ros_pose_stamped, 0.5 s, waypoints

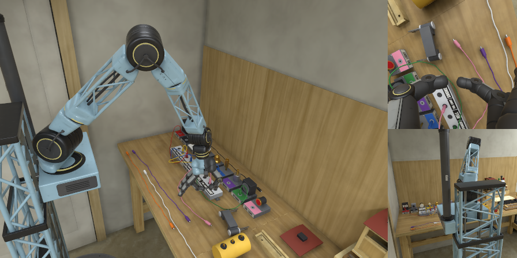R 631 -190 142, 9 -20 -98, -90 41 -17, 16, tips 0 -20 158, 30 124 157, 0 18 160, -30 124 157. Base. Camera 112 -981 973, 42 77 -47, 89 -46 5
pose: {position: {x: 0.6309, y: -0.1904, z: 0.1423}, orientation: {x: 0.533, y: -0.839, z: 0.108, w: 0.014}}
gripper: {position: 0.0156}
thumb: {thumb_x: 0.0000, thumb_y: -0.0205, thumb_z: 0.1582}
index: {index_x: 0.0303, index_y: 0.1244, index_z: 0.1566}
middle: {middle_x: 0.0000, middle_y: 0.0184, middle_z: 0.1596}
ring: {ring_x: -0.0303, ring_y: 0.1245, ring_z: 0.1569}
base: {forward: 0.0000, left: 0.0000, turn_left: 0.000}

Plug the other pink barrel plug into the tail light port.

pose: {position: {x: 0.6142, y: -0.2031, z: 0.1268}, orientation: {x: 0.685, y: -0.670, z: 0.228, w: 0.175}}
gripper: {position: 0.0157}
thumb: {thumb_x: 0.0000, thumb_y: -0.0203, thumb_z: 0.1582}
index: {index_x: 0.0303, index_y: 0.1245, index_z: 0.1565}
middle: {middle_x: 0.0000, middle_y: 0.0182, middle_z: 0.1596}
ring: {ring_x: -0.0303, ring_y: 0.1245, ring_z: 0.1568}
